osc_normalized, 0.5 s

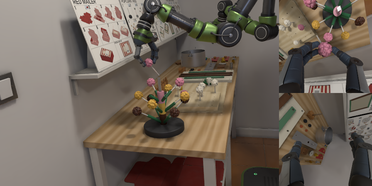R 458 -506 308, 68 -52 -52, 41 -31 86, 126, tips 0 -75 146, 12 74 147, -12 74 147. L 606 409 297, -1 -18 -98, 57 81 -16, 30, tips 0 24 145, 12 -23 147, -12 -24 147. Base. Camera 191 1496 507, 38 -88 -29, -92 -36 -12

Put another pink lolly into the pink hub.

[0.000, 0.004, 0.002, 0.000, 0.000, 0.000, -1.00, 0.000, 0.000, 0.000, 0.000, 0.000, 0.000, 0.000, 0.000, 0.000, 0.091, 0.660, -0.217, -0.243, 0.213, -0.077, 0.75, 0.000, 0.000, 0.000, 0.000, 0.000, 0.000, 0.000, 0.000, 0.000, 0.000, 0.000, 0.000]
